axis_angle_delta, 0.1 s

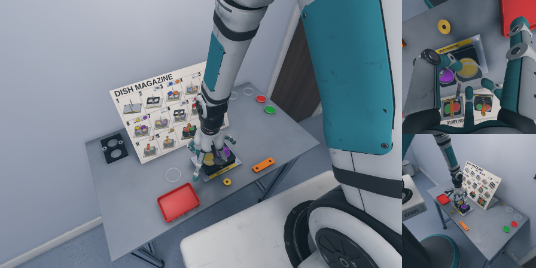R 437 28 82, 0 1 -100, 92 39 0, 50, tips 0 -33 135, 102 -33 138, 20 27 135, -19 27 135, -104 -33 135. Base. Camera 96 205 687, 57 -25 -78, -40 -92 0

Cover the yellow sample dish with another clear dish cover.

position: 0.0 -0.5 -0.8; rotation: -0.96 0.03 -0.29 0.5; gripper: 3.5; thumb: 0.0 0.8 -0.4; index: -0.1 0.0 0.1; middle: -0.3 -0.6 -0.3; ring: 0.3 -0.6 -0.3; little: 0.0 0.0 0.0
base: 0.0 0.0 0.0
